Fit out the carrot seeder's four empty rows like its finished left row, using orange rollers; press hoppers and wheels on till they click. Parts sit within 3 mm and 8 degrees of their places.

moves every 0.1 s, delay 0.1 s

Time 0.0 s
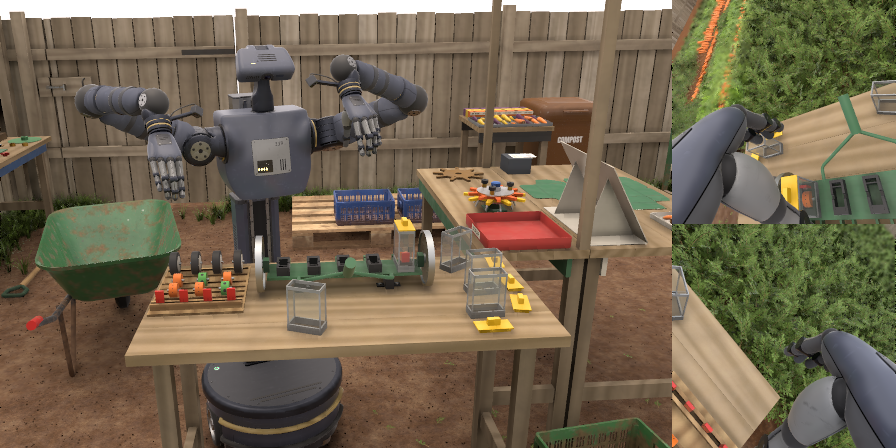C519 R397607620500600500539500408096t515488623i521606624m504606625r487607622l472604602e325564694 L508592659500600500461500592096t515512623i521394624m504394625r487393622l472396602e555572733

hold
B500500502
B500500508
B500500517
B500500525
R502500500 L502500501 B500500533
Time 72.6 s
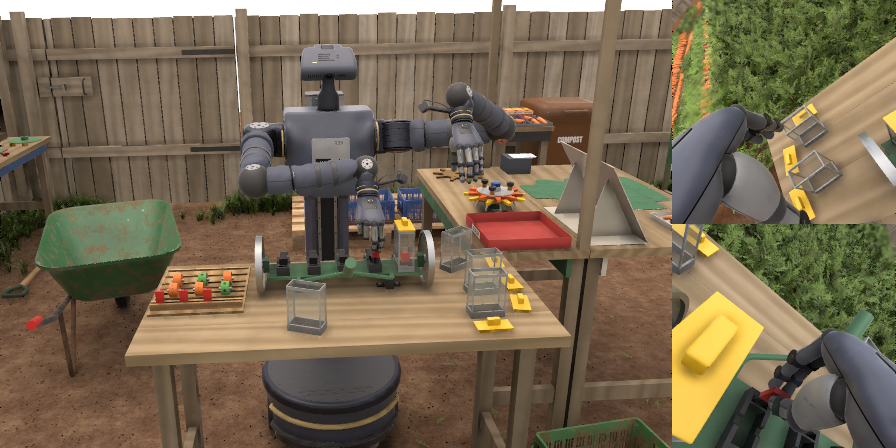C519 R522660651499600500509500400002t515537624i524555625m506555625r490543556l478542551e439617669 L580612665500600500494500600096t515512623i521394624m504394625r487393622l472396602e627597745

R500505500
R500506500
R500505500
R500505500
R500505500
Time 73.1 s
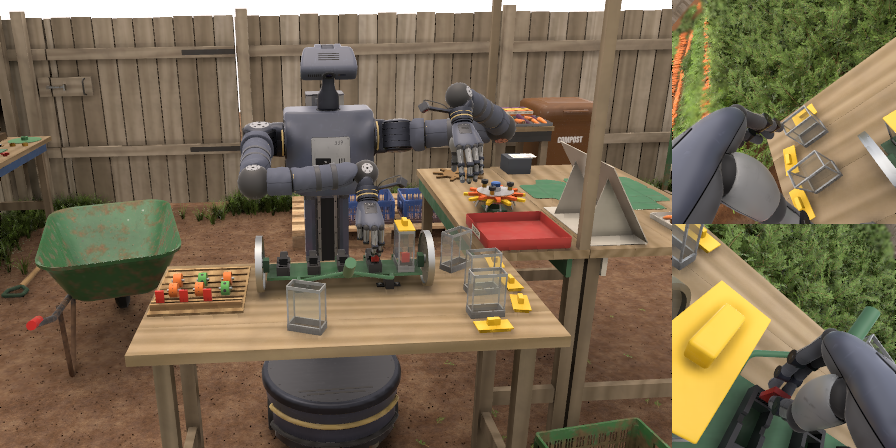C519 R522663651499600500509500400002t515537624i524555625m506555625r490543556l478542551e439618669 L580612665500600500494500600096t515512623i521394624m504394625r487393622l472396602e627596745

R500505500
R500505500
R499505500
hold
hold
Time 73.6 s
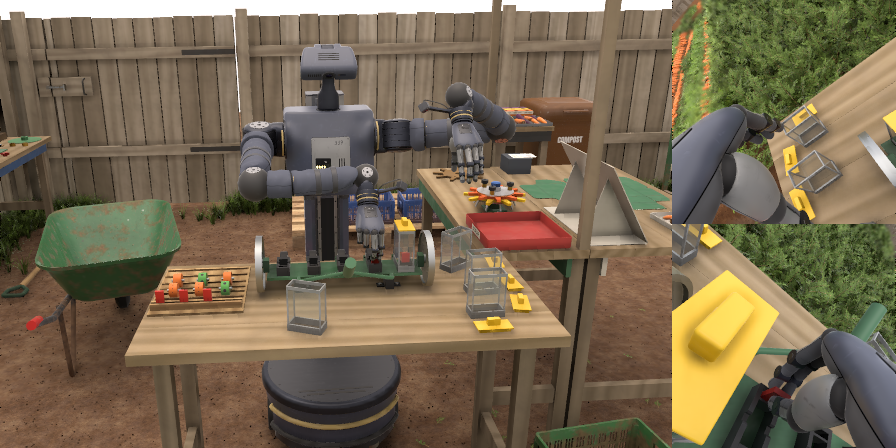C519 R522666651499600500509500400002t515537624i524555625m506555625r490543556l478542551e439619669 L580612665500600500494500600096t515512623i521394624m504394625r487393622l472396602e627596745

Rt500509497i499496498m500495497 L500500500
R500500500t500503499i500498499m500498499
Rt500499500i500501500m500501500
Rt500498500i500502500m500502500
Rt500497500i500504500m500503500
R500499500t500496500i500504500m500504500
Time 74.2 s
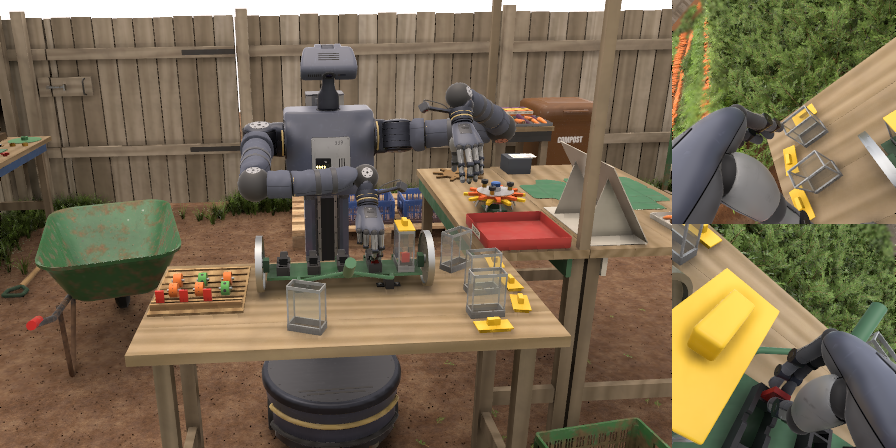C519 R522666651499600500509500400007t515535625i524558625m506557625r490543556l478542551e439619669 L580612665500600500494500600096t515512623i521394624m504394625r487393622l472396602e627596745

R500492500t500489500i500511500m500512500r500500503l501498503
R499484500i500510500m500511500r500499504l500499503
R494475499r500498507l501498505
R486470497r500499504l500499503
R472476494r500500504
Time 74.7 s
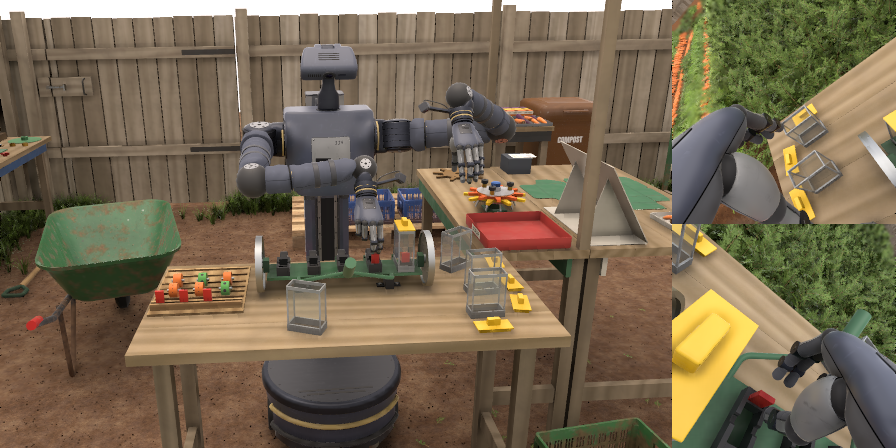C519 R520658651499600500509500400029t515525624i524569625m506569625r490541561l478540555e438616668 L580612665500600500494500600096t515512623i521394624m504394625r487393622l472396602e627596745

R460485490r500500502l500500502e460489500
R453491488501501500500r500500502
R450494487r500500502
R450495488l501500502
R450495488r500499501
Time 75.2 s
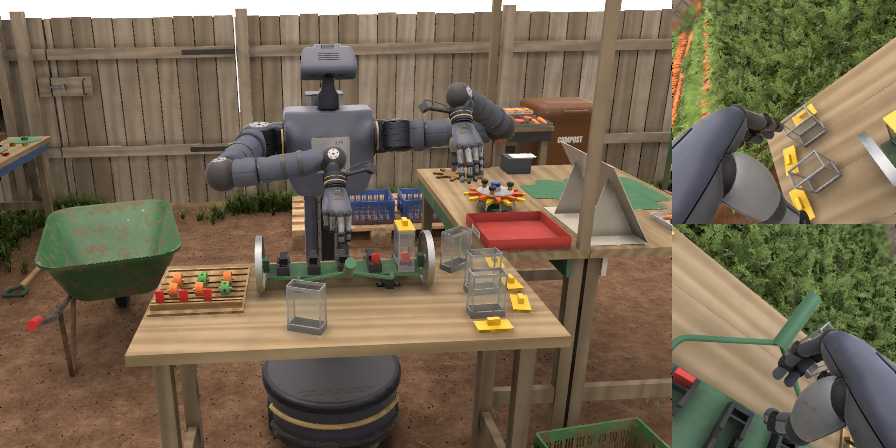C519 R497651645499600500508500400030t515524624i524569625m506569625r490541565l478540558e417612670 L580612665500600500494500600096t515512623i521394624m504394625r487393622l472396602e627596745

R450495487r500499501e452495517
R450495487
R450495488500501500500
R449495488
R449495487
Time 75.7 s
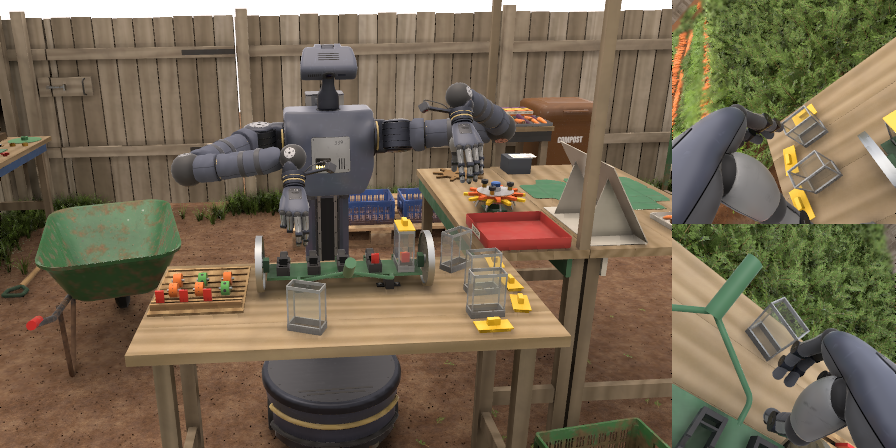C519 R469648638500600500508500400030t515524624i524569625m506569625r490540566l479540560e391611680 L580612665500600500494500600096t515512623i521394624m504394625r487393622l472396602e627596745

R450495487e463494529
R450497487
R451500488
R452508488500501500500
R453515488
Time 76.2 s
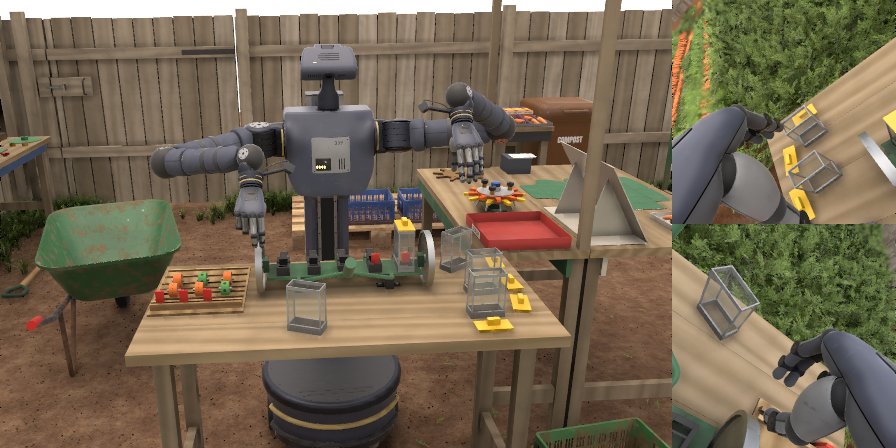C519 R442647632500600500508500400030t515524624i524569625m506569625r490540566l479540560e372610696 L580612665500600500494500600096t515512623i521394624m504394625r487393622l472396602e627596745

R454520488
R455523489
R458525490
R462526491
R472524493499501500500e494499511
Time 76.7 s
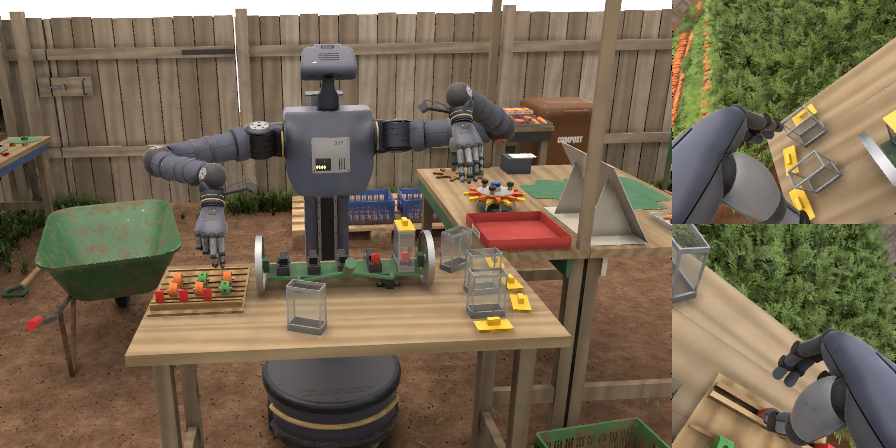C519 R417659626500600501507501400030t515524624i524569625m506569625r490540566l479540560e362612710 L579612665500600500494500600096t515512623i521394624m504394625r487393622l472396602e627596745

R483519496e497499506
R492510498
hold
hold
hold
R499512501500498500500t500506500i500495500m500495500
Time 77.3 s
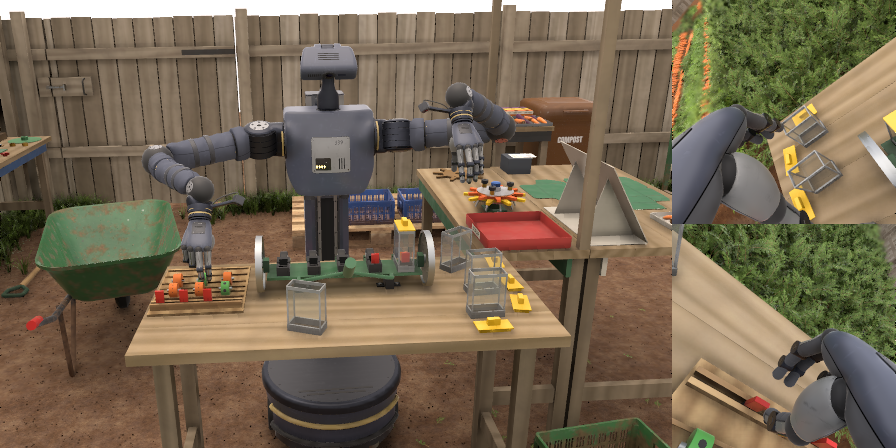C519 R410666624500600500506500400030t515524624i524569625m506569625r490540566l479540560e361612714 L580612665500600500494500600096t515512623i521394624m504394625r487393622l472396602e627596745

R497524501
R497527501500499500500i500495500m500495500
R499522500500499500500t500505500i500495500m500495500
R500515500t500504500i500495500m500495500
R500508500t500505500i500495500m500495500
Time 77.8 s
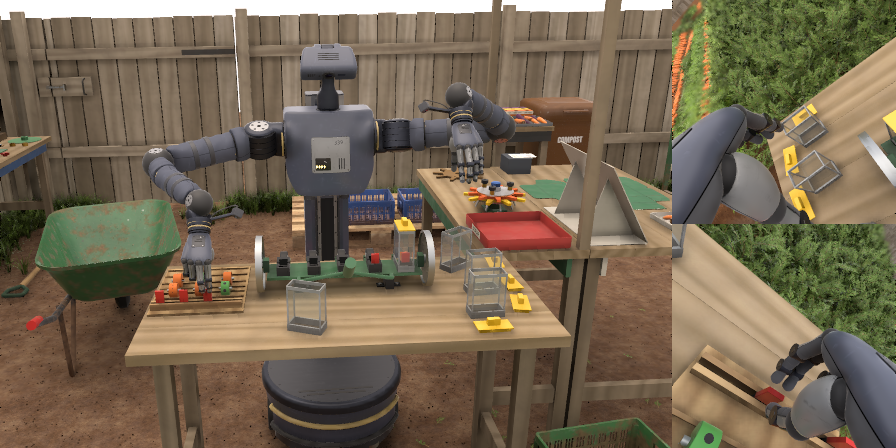C519 R409676624500600500509500400018t515530625i524563625m506563625r490540566l479540560e361615714 L579612665500600500494500600096t515512623i521394624m504394625r487393622l472396602e627596745

Rt500505500i500495500m500495500
R500501501t500505500i500495500m500495500
Rt500505500i500495500m500495500
Rt500501500i500496500m500494500
Rt500505498i499498499m500498499
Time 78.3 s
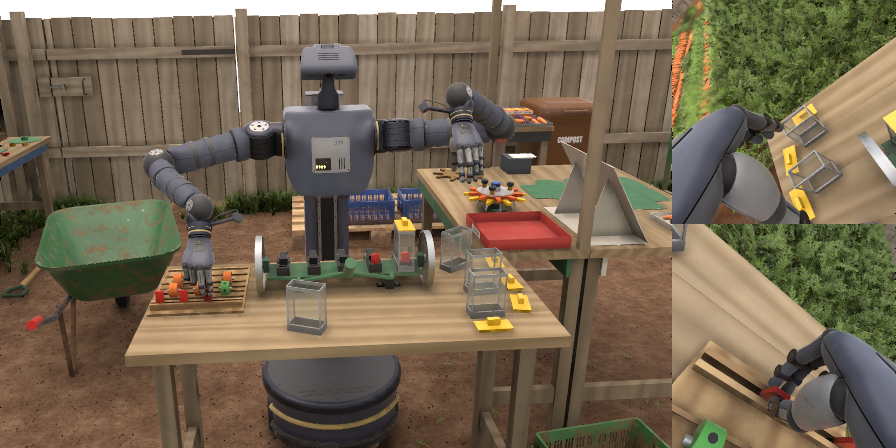C519 R409678625500600500509500400005t515536625i524556626m506556626r490540566l479540560e361615714 L580612665500600500494500600096t515512623i521394624m504394625r487393622l472396602e627596745

Rt501510496i498496498m499497497r500500497l500500498
Rt502515494i498495497m499495496
Rr500500497l501500497
Rt501512496i499493497r500500497
Rr500500497l501501498
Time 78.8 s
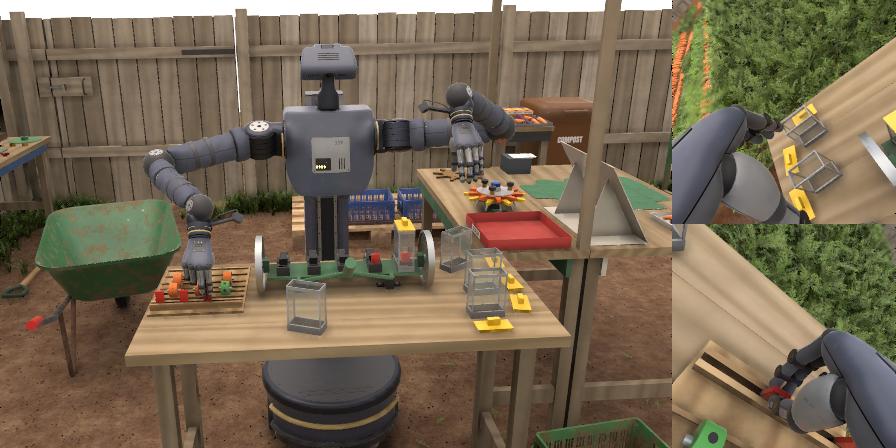C519 R409678625500600500509500400002t515538624i523556625m506555625r490540563l479540557e361615714 L580612665500600500494500600096t515512623i521394624m504394625r487393622l472396602e627596745

R500498500i499493498r500500497l500500498
R500492500
R501483500r500501497l500500498
R503471501
R507460502
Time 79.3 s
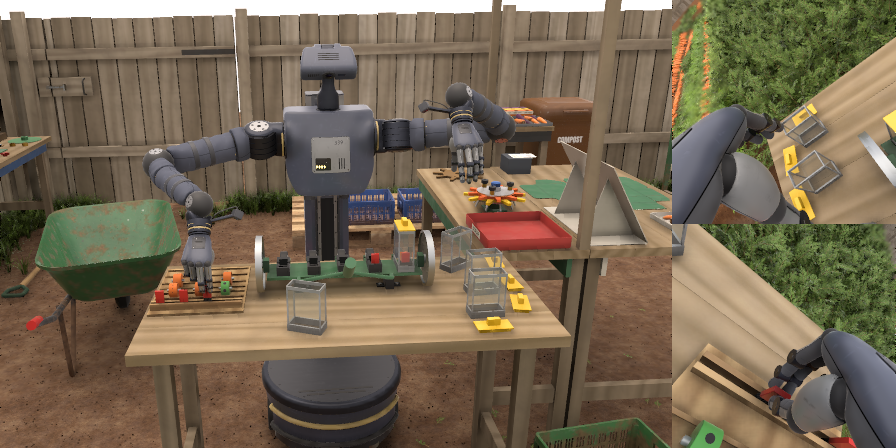C519 R410675625500600500509500400003t515538624i524555625m506555625r490540559l479540554e361615714 L579612665500600500494500600096t515512623i521394624m504394625r487393622l472396602e627596745

R518458505r500501498l500501498
R527461508
R535465510
R538467511r499501499l500501499e510490481
R540469511500501500500e514490477
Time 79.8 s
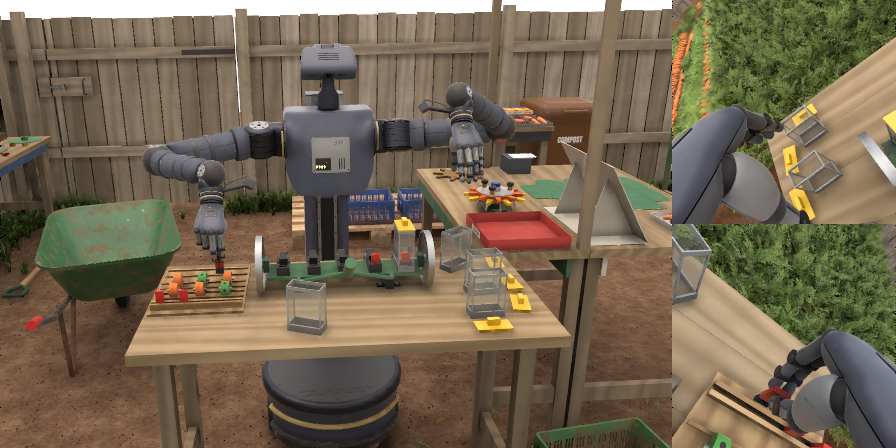C519 R421654628500600500509500400002t515538624i524555625m506555625r490541557l478541552e362611710 L580612665500600500494500600096t515512623i521394624m504394625r487393622l472396602e627596745

R541471512
R544478513
R546487513
R548497514
R549504514e530498470
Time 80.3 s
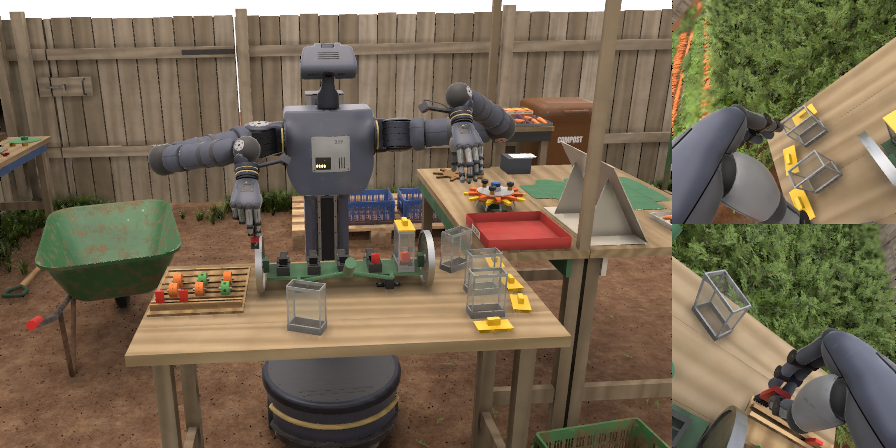C519 R444641634500600499508499400002t515538624i524555625m506555625r490542556l478542551e372608696 L580612665501600500494500600096t515512623i521394624m504394625r487393622l472396602e627596745

R550509515
R549511514
R549512514501501499500
R549513514
R549513515e543505478
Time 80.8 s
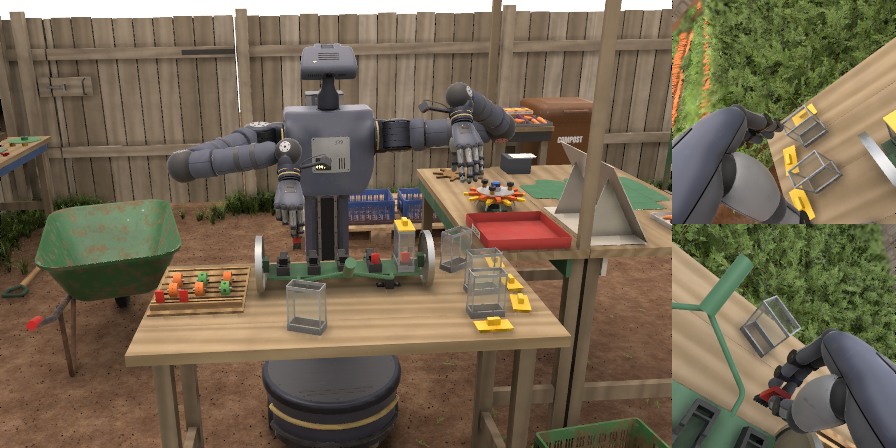C519 R472645642500600500507500400002t515538624i524555625m506555625r490542556l478542551e390609680 L580612665500600500494500600096t515512623i521394624m504394625r487393622l472396602e627596745

R548513515e546505481
R545514514e545505484
R539517511 Le500501501
R526518507
R514518505
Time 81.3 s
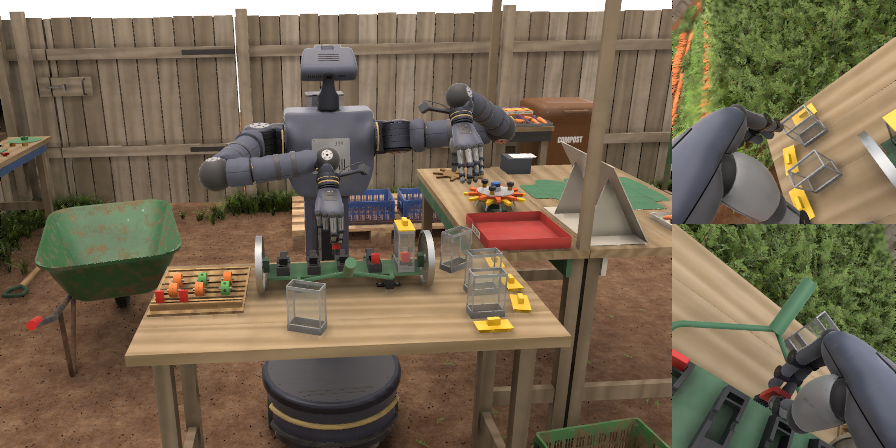C519 R498654649500600500507500400002t515538624i524555625m506555625r490542556l478542551e416613670 L580612665500600500494500600096t515512623i521394624m504394625r487393622l472396602e627595746

R505511503
R501503501499500500500
hold
hold
hold
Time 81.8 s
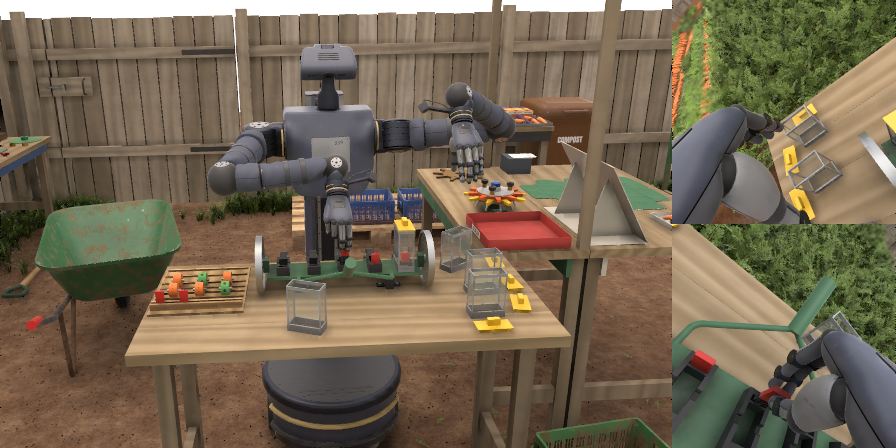C519 R501658650500600500507500400002t515538624i524555625m506555625r490542556l478542551e418615670 L580612665500600500494500600096t515512623i521394624m504394625r487393622l472396602e627596746

hold
R499500499
R499500499
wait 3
R499500499500500499500
R499501499
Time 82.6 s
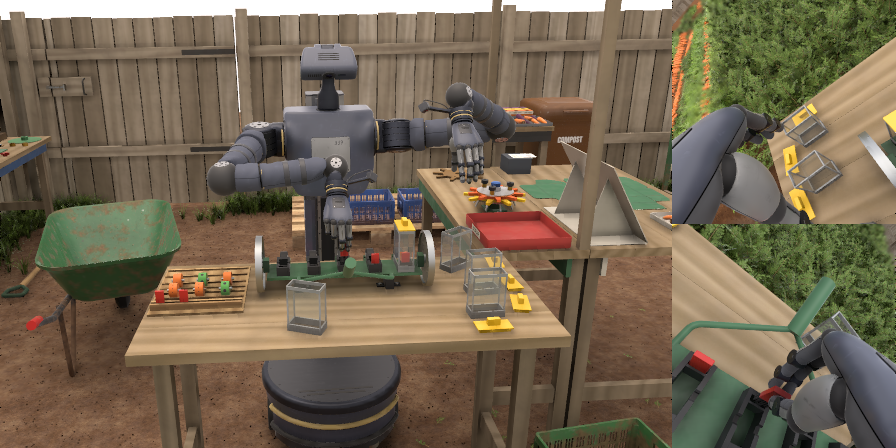C519 R500658650500600500507500400002t515538624i524555625m506555625r490542556l478542551e418615670 L580612665500600500494500600096t515512623i521394624m504394625r487393622l472396602e627596746

R500502500
R500503500
R500505500
R500506500
R500505500
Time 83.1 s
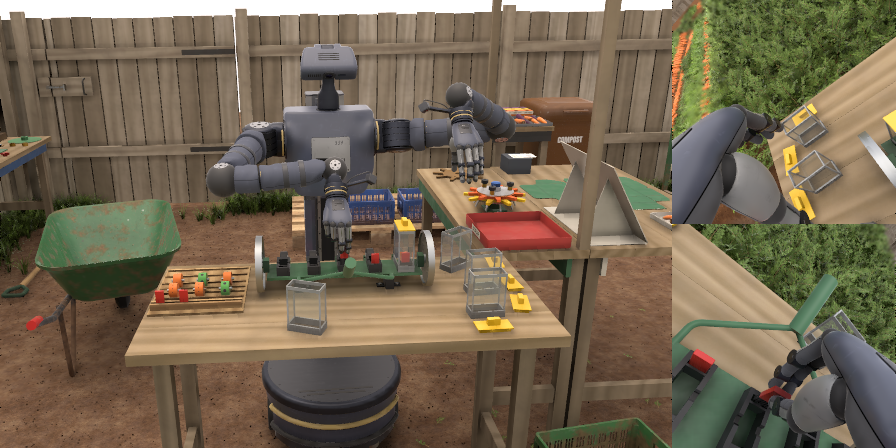C519 R500660650501600500507500400002t515538624i524555625m506555625r490542556l478542551e417616670 L580612665500600500494500600096t515512623i521394624m504394625r487393622l472396602e627596746

R500505500
R500505501
R500506501
R500505500
R500505500
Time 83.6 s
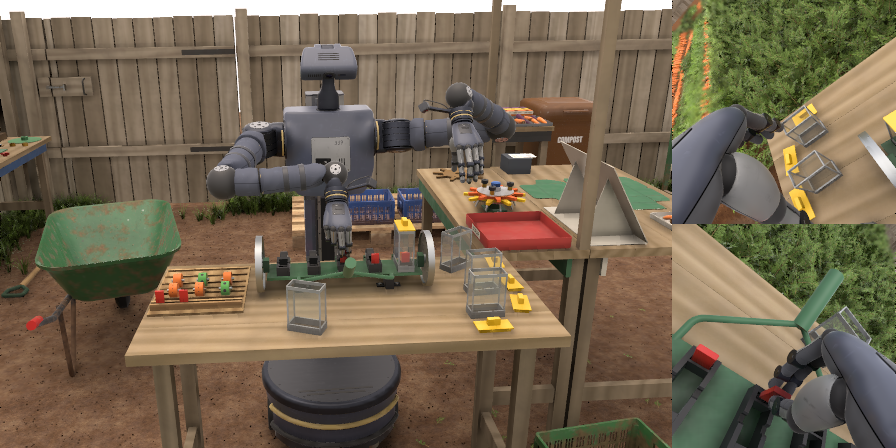C519 R500663650501600500507500400002t515538624i524555625m506555625r490542556l478542551e417618670 L580612665500600500494500600096t515512623i521394624m504394625r487393622l472396602e627596746

R500505500
R500506500
R499506500
R499504500
hold
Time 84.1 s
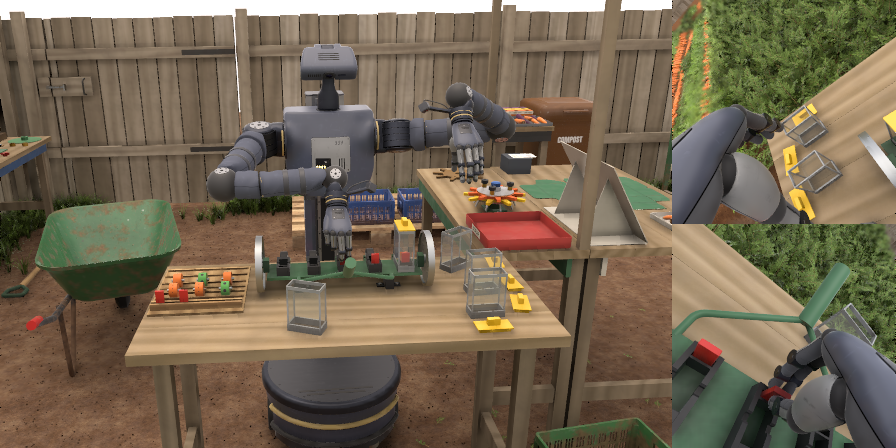C519 R500666650501600500507500400002t515538624i524555625m506555625r490542556l478542551e417620671 L580612665500600500494500600096t515512623i521394624m504394625r487393622l472396602e627596746

hold
R500500500t500506499i499496499m500497499
Rt500499500i500499500m500499500
Rt500499500i500502500m500502500
R500500500t500498500i500503500m500503500
Rt500497500i500504500m500504500
R500498500t500492500i500509500m500508500r500499502l500499501
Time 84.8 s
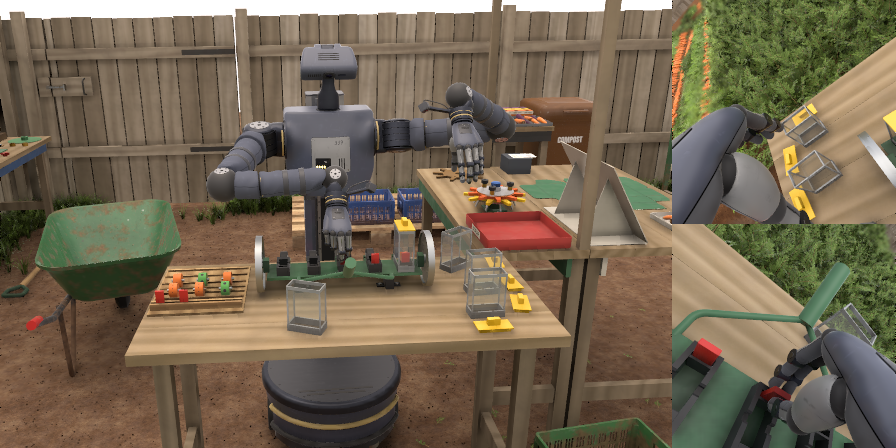C519 R500666650501600500507500400006t515536624i524557626m506557625r490542556l478542551e417620671 L580612665500600500494500600096t515512623i521394624m504394625r487393622l472396602e627596746

R500491500t500490500i500511500m500511500r501497503l501498505
R499483500r500499506l500499503
R493475499r500500504l501498504
R484470496r500500503l501498503
R471474492t501499500r500500502
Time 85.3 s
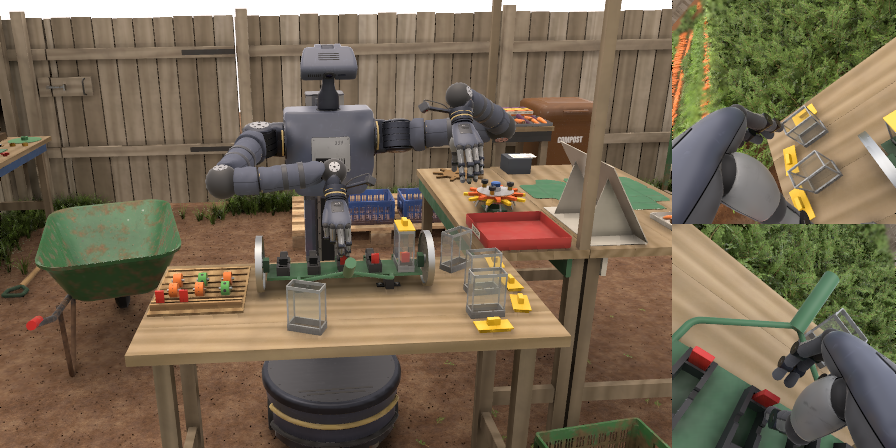C519 R499659650501600499507499400028t514525624i524569626m506569625r490540561l478540555e416617670 L580612665500600500494500600096t515512623i521394624m504394625r487393622l472396602e627596746

R458483489r500500502l500500502e458489512
R451489487r500500502e453489517
R448492487r500500502l500500501
R448492487r500500502l500500501
R448492487
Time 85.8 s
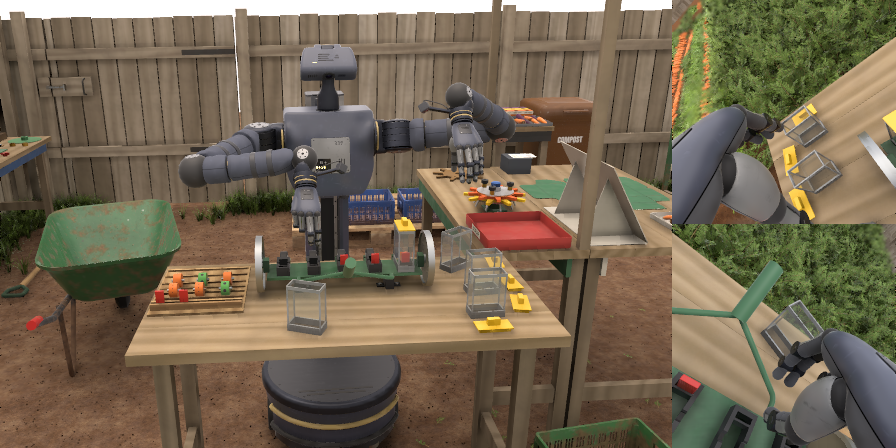C519 R477650644501600499507499400029t515525624i524569626m506569625r490540565l478539558e394611678 L579612665500600500494500600096t515512623i521394624m504394625r487393622l472396602e627596745

R448492487
R448493486e463493532
R448495486
R449498487
R449505487
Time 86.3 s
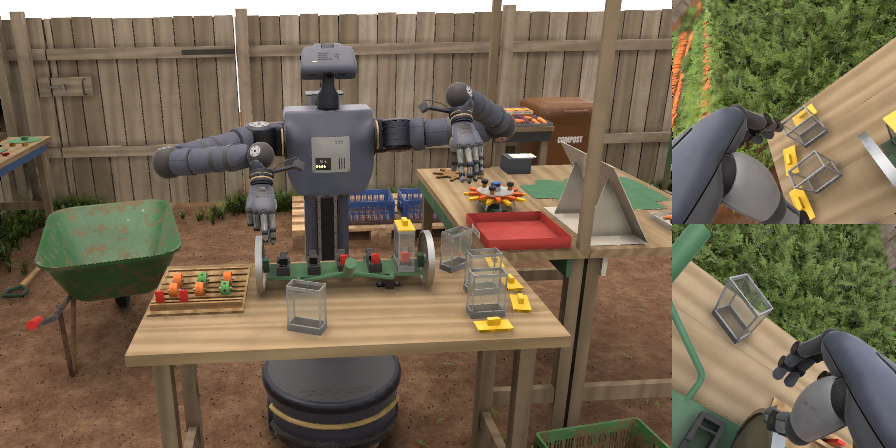C519 R448646637501600500507499400029t515525624i524569626m506569625r490540566l478539559e372609695 L579612665500600500494500600096t515512623i521394624m504394625r487393622l472396602e627595746

R450511486500500501500
R450515487
R451518487
R451519487
R451519488
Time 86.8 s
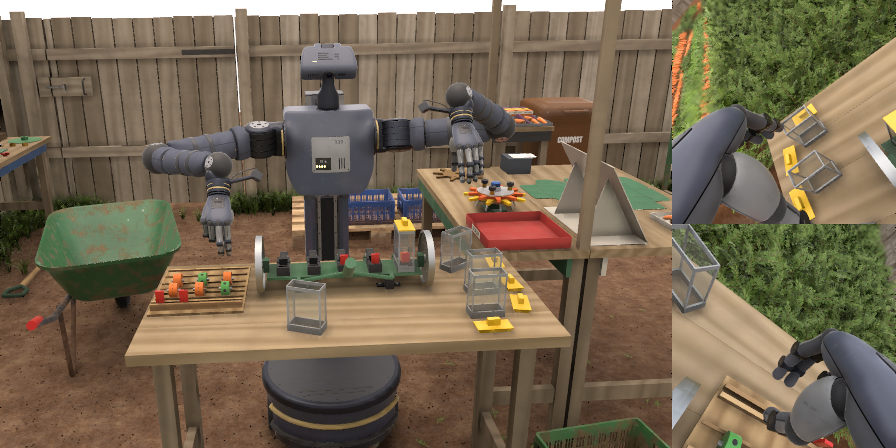C519 R420652630500600500507500400029t515525624i524569626m506569625r490540566l478539559e361610712 L580612665500600500494500600096t515512623i521394624m504394625r487393622l472396602e627595746

R453520488500501500500
R458521489
R469520492
R481517495
R492510498
